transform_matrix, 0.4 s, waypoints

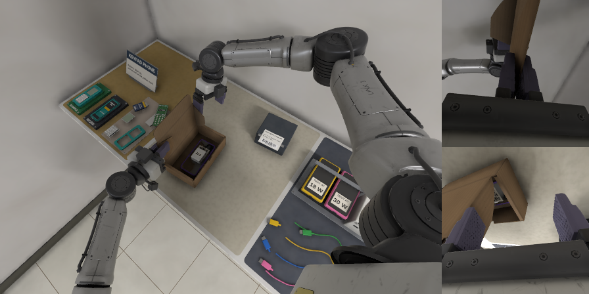R 546 -422 143, -3 25 -97, -13 -96 -25, 93. L 547 -200 146, 13 -98 -17, 99 13 0, 7. Base. Head -52 61. Camera 201 -52 735, 30 -38 -87, -78 -62 0
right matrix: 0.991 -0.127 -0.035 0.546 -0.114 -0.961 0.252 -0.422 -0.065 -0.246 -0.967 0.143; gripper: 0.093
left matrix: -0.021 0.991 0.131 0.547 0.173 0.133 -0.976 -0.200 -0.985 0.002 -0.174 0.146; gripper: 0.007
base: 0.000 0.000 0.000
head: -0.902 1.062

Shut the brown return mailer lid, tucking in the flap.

right matrix: 0.993 -0.116 -0.038 0.530 -0.102 -0.962 0.254 -0.422 -0.066 -0.248 -0.966 0.133; gripper: 0.094
left matrix: 0.179 0.967 0.183 0.531 0.203 0.146 -0.968 -0.204 -0.963 0.210 -0.170 0.143; gripper: 0.006
head: -0.904 1.060
